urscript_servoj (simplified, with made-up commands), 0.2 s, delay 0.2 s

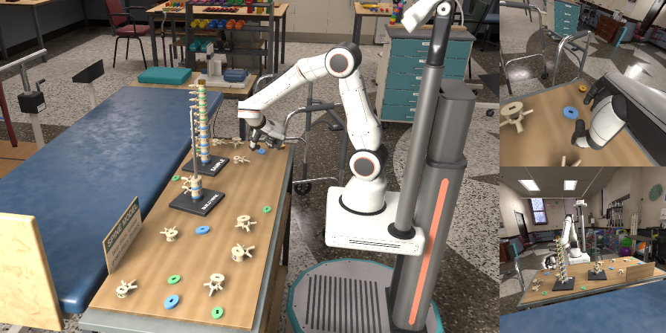R joints 17 14 116 -67 78 133, 469 -302 47, 22 -25 -94, -78 -63 -1, 26, tips 23 33 155, 23 99 157, 9 62 105, -14 57 94, -31 56 85. Torso joints 357. Base. Camera 225 1430 903, 15 -87 -48, -98 -17 0
servoj([0.2985, 0.2444, 2.0205, -1.1633, 1.3672, 2.3192])
rq_move(206)
set_thumb([0.023, 0.033, 0.155])
set_index([0.023, 0.099, 0.157])
set_middle([0.009, 0.062, 0.105])
set_ring([-0.014, 0.057, 0.094])
set_little([-0.031, 0.056, 0.085])
set_torso([0.357])
set_base([0.000, 0.000, 0.0000])

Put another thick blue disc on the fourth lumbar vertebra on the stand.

servoj([0.3059, 0.2594, 2.0089, -1.1673, 1.3601, 2.3222])
set_index([0.023, 0.100, 0.157])
set_middle([0.009, 0.062, 0.106])
set_little([-0.030, 0.056, 0.085])
set_base([0.000, -0.001, -0.0002])
